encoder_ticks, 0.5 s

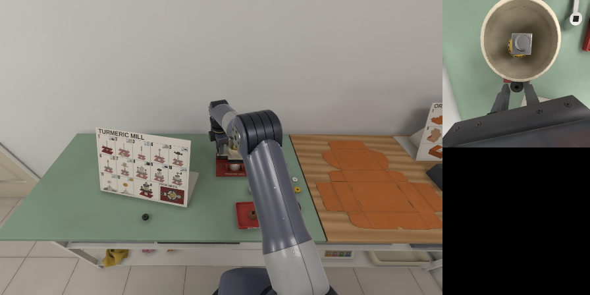R joints -22 64 45 0 70 87, 639 236 134, 1 0 -100, -91 -42 -1, 30. Torso joints 573. Base. Camera 22 163 781, 70 7 -71, 11 -99 0
1796,2774,2562,2047,2848,3041,30,573,0,0,2048

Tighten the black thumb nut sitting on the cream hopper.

1796,2773,2565,2048,2844,2271,30,573,0,0,2048
